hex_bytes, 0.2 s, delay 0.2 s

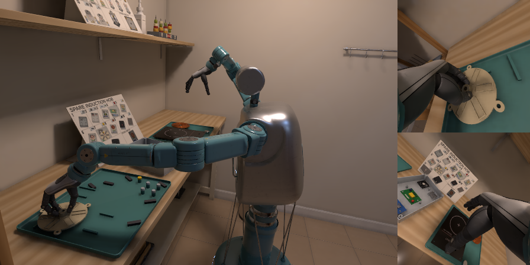R 7 200 1270, 0 100 0, -96 0 27, 96, tips 15 -12 123, 21 106 124, 4 106 125. L -397 494 625, 0 100 0, 97 0 25, 17, tips 15 -32 123, 24 -63 125, 6 -65 124. Base. Camera 529, 2 32 95, 100 -6 0

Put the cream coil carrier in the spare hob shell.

8008008008008008000008008008008008008008008008008AB84C6C17FE7FE81DFDD80E7E17F67FF8197F680081B7EE800800800
